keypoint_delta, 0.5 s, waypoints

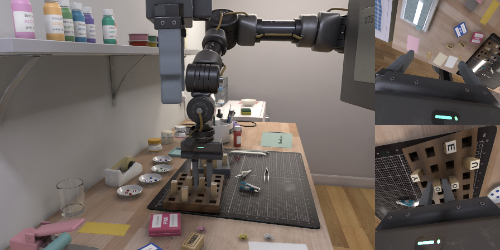R 35 341 805, 0 100 -1, -98 1 18, 24. L -16 35 377, 0 100 0, 2 0 100, 110. Base. Camera 1106, 0 22 98, 100 2 0

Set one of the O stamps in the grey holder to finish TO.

R500497499485501504513501499 L500500500 B500500500
